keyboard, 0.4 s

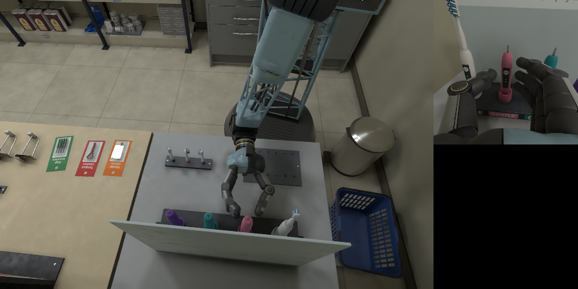R 62 667 200, -3 3 -100, -100 1 3, 37, tips 0 -31 176, 30 29 178, 0 29 178, -30 29 178. Camera 803, -3 85 52, 100 3 0

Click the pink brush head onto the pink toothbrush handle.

> d3 r13 w17 i3
